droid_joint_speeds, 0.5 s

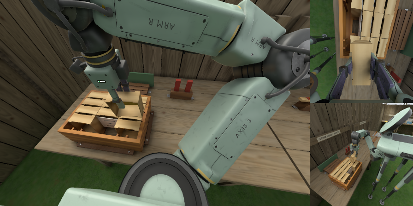R joints 45 121 -46 126 -47 103 2, 458 154 267, 14 -2 -99, 99 9 14, 39. Torso joints 611. Base. Head 8 49. Camera 233 11 518, 65 9 -75, 14 -99 0

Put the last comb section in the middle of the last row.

[-0.90, -0.02, -0.28, -0.20, -0.24, 0.10, 0.71, 0.71, 0.002, 0.000, 0.000, 0.000, 0.00, 0.00]
